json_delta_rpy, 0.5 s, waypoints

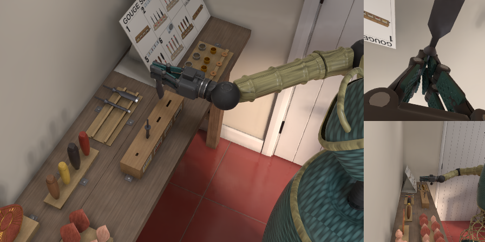R 775 -88 224, 93 37 -2, -37 93 0, 5. Base. Camera -61 630 1497, 41 -41 -81, -68 -74 3

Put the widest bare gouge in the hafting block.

{"arm": {"position": {"x": -32.3, "y": -30.6, "z": -21.1}, "rotation": {"roll": 5.0, "pitch": -12.0, "yaw": -0.7}, "grip": 0.00}}
